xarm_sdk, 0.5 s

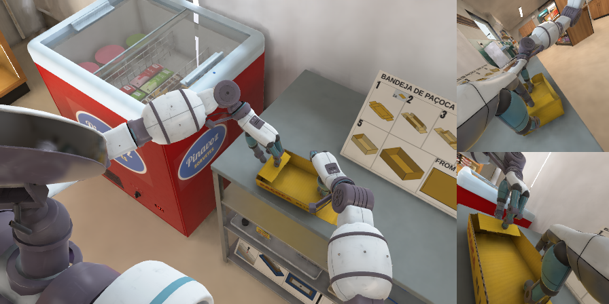R 793 -193 32, 34 26 -90, 70 57 43, 48, tips 20 10 144, 22 102 152, 9 55 93. L 753 -46 60, -2 -28 -96, 7 96 -28, 13, tips 21 -36 153, 22 -86 155, 9 -54 93. Base. Camera 7 -383 1122, 52 34 -78, 50 -86 -4
right.set_servo_cartesian([792.6, -193.4, 32.1, 154.7, 1.0, 129.0])
right.set_gripper_position(342)
right.move_thumb(19.6, 10.1, 143.6)
right.move_index(21.5, 102.2, 151.7)
right.move_middle(8.5, 54.5, 93.3)
left.set_servo_cartesian([752.9, -45.6, 59.9, -163.9, 0.0, 175.9])
left.set_gripper_position(96)
left.move_thumb(21.2, -36.0, 153.4)
left.move_index(22.4, -85.5, 155.1)
left.move_middle(8.8, -54.2, 93.0)
base.move(0.0, 0.0, 0.0)

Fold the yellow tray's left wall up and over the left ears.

right.set_servo_cartesian([793.0, -190.6, 19.4, 154.3, 0.1, 128.8])
right.set_gripper_position(420)
right.move_thumb(27.4, -1.2, 144.3)
right.move_index(21.5, 102.2, 150.7)
right.move_middle(8.2, 54.5, 93.0)
left.set_servo_cartesian([754.4, -41.1, 37.5, -164.9, -0.3, 175.7])
left.set_gripper_position(55)
left.move_thumb(21.4, -44.3, 153.4)
left.move_index(21.8, -88.9, 155.0)
left.move_middle(8.8, -54.1, 93.1)
base.move(0.0, -0.1, 0.0)
